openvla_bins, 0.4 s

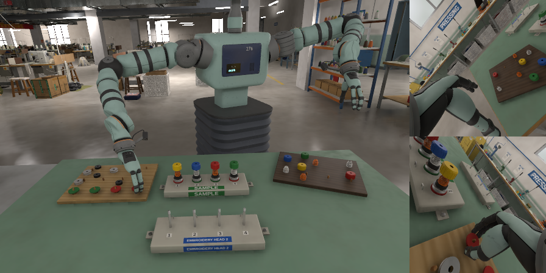R -211 156 777, 3 93 37, 43 33 -84, 27, tips 13 18 105, 20 57 106, 5 58 105. L 529 -121 919, 4 93 37, -1 -37 93, 81, tips 13 10 103, 18 -89 104, 3 -90 105. Base. Camera 457, -3 -93 -37

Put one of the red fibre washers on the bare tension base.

131 109 118 128 127 128 33 129 134 127 127 125 127 128 125 127 128 128 128 128 128 128 255 128 128 128 128 128 128 128 128 128 128 128 128
